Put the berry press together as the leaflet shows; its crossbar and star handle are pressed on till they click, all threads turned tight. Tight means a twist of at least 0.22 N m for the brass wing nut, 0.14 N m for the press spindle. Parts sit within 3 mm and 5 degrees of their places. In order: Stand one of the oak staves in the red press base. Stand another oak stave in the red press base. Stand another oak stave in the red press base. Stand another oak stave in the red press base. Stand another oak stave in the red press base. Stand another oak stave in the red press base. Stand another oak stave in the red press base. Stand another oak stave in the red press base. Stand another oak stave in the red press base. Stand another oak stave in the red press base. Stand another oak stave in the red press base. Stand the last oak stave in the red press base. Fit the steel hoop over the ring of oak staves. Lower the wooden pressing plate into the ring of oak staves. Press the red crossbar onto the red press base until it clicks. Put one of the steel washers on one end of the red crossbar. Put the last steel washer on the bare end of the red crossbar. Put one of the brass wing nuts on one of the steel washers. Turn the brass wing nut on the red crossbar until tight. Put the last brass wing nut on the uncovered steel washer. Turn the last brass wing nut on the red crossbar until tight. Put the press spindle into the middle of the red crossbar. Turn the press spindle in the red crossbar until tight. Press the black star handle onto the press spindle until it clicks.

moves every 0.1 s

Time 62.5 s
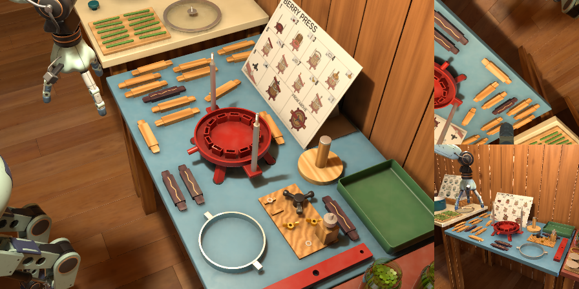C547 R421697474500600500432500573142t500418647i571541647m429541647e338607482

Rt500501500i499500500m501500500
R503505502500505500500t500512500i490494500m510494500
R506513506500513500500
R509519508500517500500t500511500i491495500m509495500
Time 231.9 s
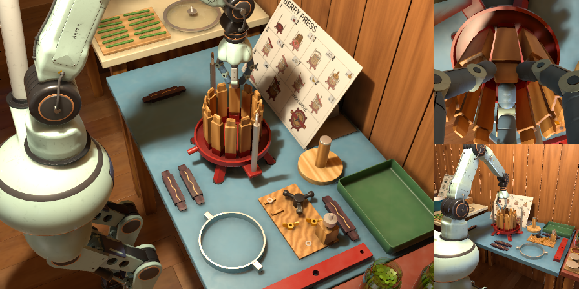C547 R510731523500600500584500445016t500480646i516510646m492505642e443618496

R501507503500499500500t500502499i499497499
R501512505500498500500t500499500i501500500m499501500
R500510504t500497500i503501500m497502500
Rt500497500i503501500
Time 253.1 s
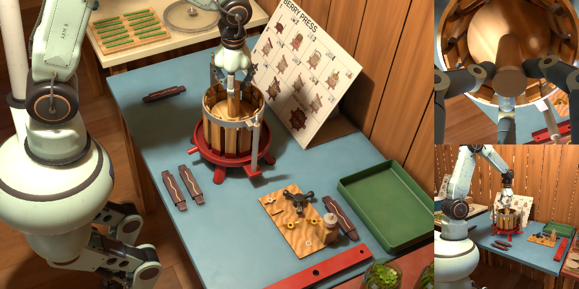C547 R509725507500600502581501441025t500481645i522512645m486508645e436614490

R500535500
R500532500
R500527500
R500520500
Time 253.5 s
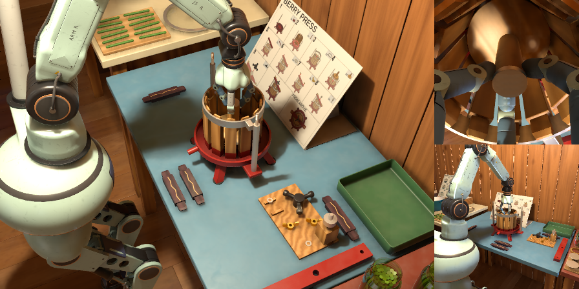C547 R509738507500600502581501441025t500481645i522512645m486508645e443617491

R500514500
R500510500
Rt501523487i472480480m524485483
hold
hold
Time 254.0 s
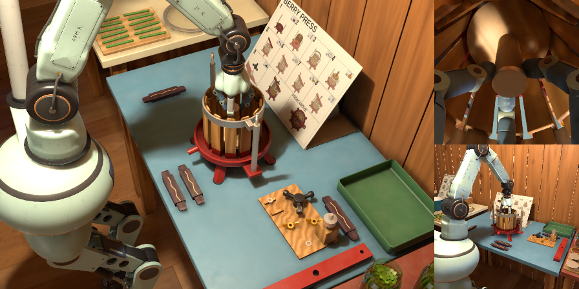C547 R509742507500600502581501441025t500481645i522512645m485508645e446619492

R500501500t501518491i478484486m519489488
R500500500t500506498i492494497m507496497
R500498500t500499500i501500500m499500500
R500496500t500497500i502501500m497501500
R500488500t500495500i504502500m496502500
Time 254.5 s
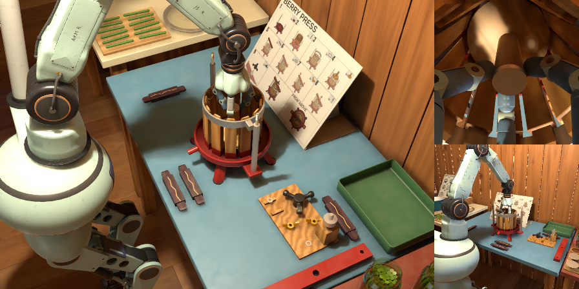C547 R509740507500600502581501441030t500478646i524513645m483509645e446619492

R500477500t500492500i505503500m491506500
R499468499i505503501m491506501
R499466499i501501501m493504501
R500478500t500498501i498499501m497502501
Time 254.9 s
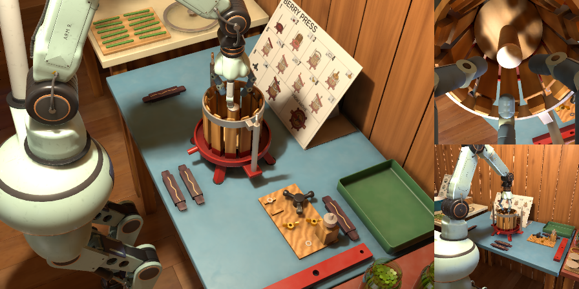C547 R508728507500600502581501441045t500471646i528516646m475514646e438615490

hold
R500500501
R500500500
R501498498500499500500t500494500i505503500m495503500
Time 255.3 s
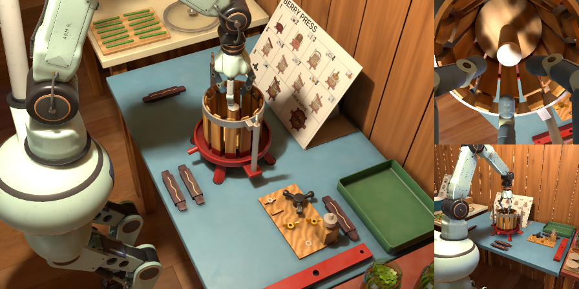C547 R509727507500600502581501441044t500470647i526515647m474515646e438614490

R507487487500490500500t500487500i512507500m488507500
R513474475500480500500
R517467466500474500500
R519468461499471499500
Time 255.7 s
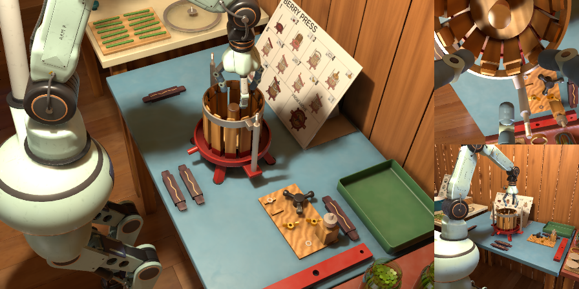C547 R513717497500600502593501463069t500457647i536521647m464521646e436614487

R522477456499467499500
R524488453499464500500
R525499452499463500500
R524507451499462499500
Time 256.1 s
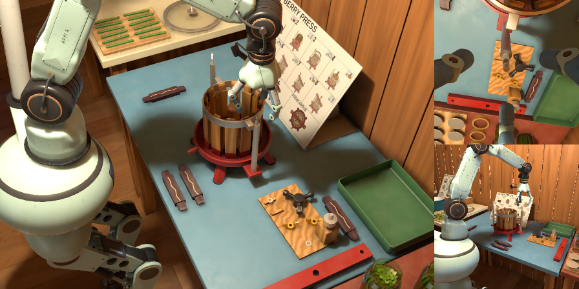C547 R525711474499600502597500523071t500457647i538521647m462522646e442616482

R523515451499462499500
R523522454499464499500
R523527456499466499500
R522530457499467499500
